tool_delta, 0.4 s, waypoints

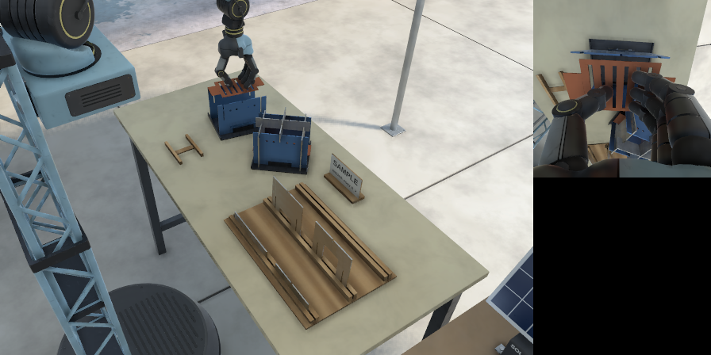R -106 910 1512, 0 100 1, 93 -1 36, 28, tips 0 -28 176, 30 24 178, 0 24 178, -30 24 178. Camera 1940, 0 67 74, 100 0 0

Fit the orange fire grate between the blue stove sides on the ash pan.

R497500570500500500485t500526489i500487496m500485495r500486495
